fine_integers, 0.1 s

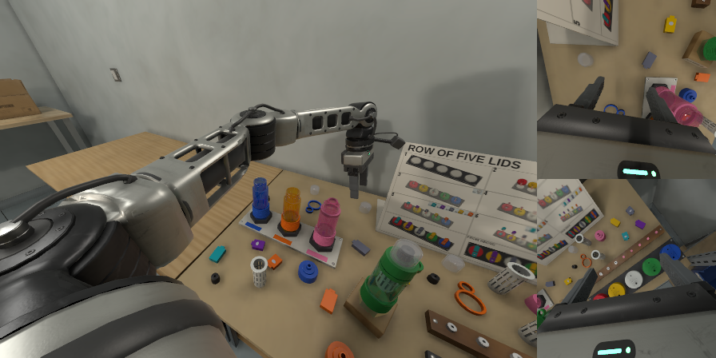R 461 -359 1108, 49 -9 -86, -17 -99 0, 110. L 603 172 961, 1 -25 -97, -100 -8 1, 75. Base. Head 44 33. Camera 103 62 1278, 60 58 -55, 70 -71 0
46053,-35900,110841,29782,-2521,8008,11000,60286,17155,96123,21653,-20004,2714,7452,0,0,0,7752,5828

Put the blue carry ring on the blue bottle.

46054,-35882,110862,29784,-2518,8006,11000,61809,20145,92922,25626,-15415,3387,7452,0,4,2,7753,5828
